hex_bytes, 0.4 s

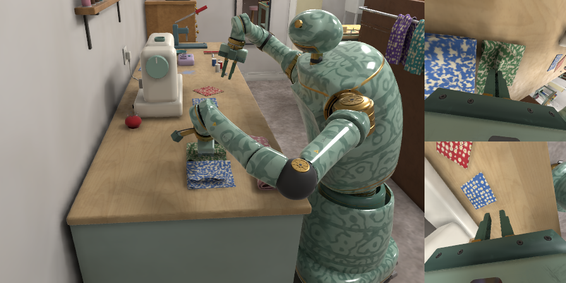R 60 414 1418, -26 97 0, 95 25 -18, 20. L -19 525 962, -1 82 58, -1 -58 82, 3. Base. Camera 686, 0 46 89, 100 0 0

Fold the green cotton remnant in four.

800800800800800800D217FC7F67F5800800800D4F800800800
